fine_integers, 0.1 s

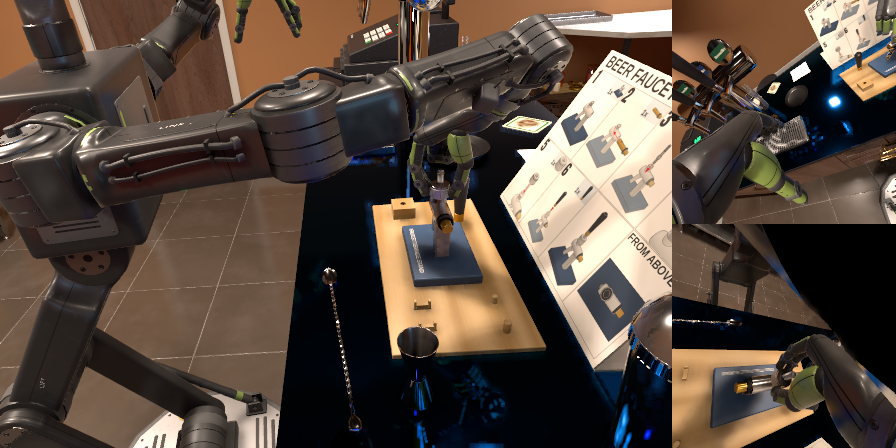R 544 -159 1077, 0 0 -100, -73 69 0, 26, tips 15 25 124, 24 66 125, 6 67 125, -10 40 66, -21 39 60. L 322 262 1250, 0 0 -100, -100 0 0, 96, tips 15 12 123, 21 -106 124, 4 -106 125, -13 -107 122, -28 -104 102. Base. Camera 329 -750 1406, 8 85 -53, 99 -14 -8
54423,-15935,107716,-12442,28830,-38,2581,1476,2549,12429,2396,6567,12544,615,6692,12493,-982,4023,6611,-2146,3867,5990,32209,26211,124953,22191,-22173,5,9600,1503,1199,12308,2111,-10567,12423,398,-10621,12529,-1256,-10689,12155,-2817,-10438,10222,0,0,0

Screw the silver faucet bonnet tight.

54350,-16060,107775,-9638,29915,-53,2290,1520,2965,12326,2347,6375,12497,615,6595,12479,-985,4028,6585,-2108,3915,5958,32182,26189,124970,22192,-22172,9,9600,1501,1195,12310,2112,-10563,12425,398,-10616,12531,-1257,-10692,12153,-2817,-10435,10224,-12,5,1
